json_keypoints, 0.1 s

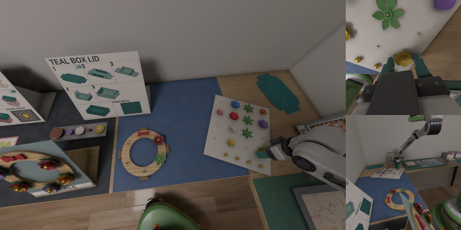R 747 -116 27, -1 0 -100, 76 -65 0, 55. Base. Head 29 66. Camera 495 223 574, 36 20 -91, 48 -88 0
{"arm": {"points": [747.7, -115.9, 146.9, 718.6, -91.6, 27.0, 775.6, -140.4, 26.7]}, "base": [0.0, 0.0, 0.000], "head": [0.498, 1.148]}

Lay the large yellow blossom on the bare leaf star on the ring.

{"arm": {"points": [747.5, -116.5, 143.1, 718.5, -92.2, 23.2, 775.5, -141.0, 23.0]}, "base": [0.0, -0.1, 0.000]}
